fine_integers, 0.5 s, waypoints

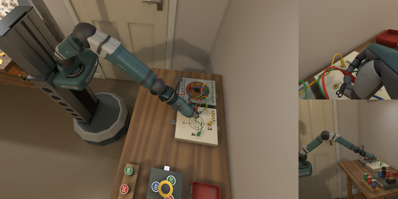R 812 -194 888, 65 35 -68, 47 -88 -1, 0, tips 17 36 105, 19 55 108, 6 44 63. Base. Camera 675 -560 1556, -13 50 -85, 98 17 -5
81188,-19427,88792,-26223,-6490,-11465,0,1678,3568,10479,1870,5476,10798,638,4429,6300,0,0,0

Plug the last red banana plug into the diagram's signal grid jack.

81937,-19191,86400,-25670,-5531,-12382,0,2078,5468,9378,2399,3488,9303,639,4435,6297,-17,0,-4
